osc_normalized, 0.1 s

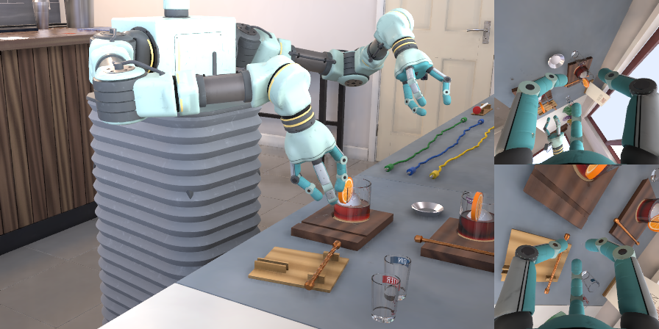R 590 -139 886, 19 38 -91, 94 19 28, 32, tips 0 -24 147, 21 12 146, -21 12 146. L 562 326 990, 58 -27 -77, 68 68 27, 60, tips 0 44 146, 21 -12 147, -38 -23 147. Base. Camera 1202 -1075 1249, -63 73 -27, 75 66 0

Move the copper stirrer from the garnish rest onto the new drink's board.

[0.038, -0.112, -0.031, -0.105, -0.005, 0.012, 0.56, 0.000, 0.000, 0.000, 0.000, 0.000, 0.000, 0.000, 0.000, 0.000, 0.000, 0.000, 0.000, 0.000, 0.000, 0.000, 0.16, 0.000, 0.000, 0.000, 0.000, 0.000, 0.000, 0.000, 0.000, 0.000, 0.000, 0.000, 0.000]
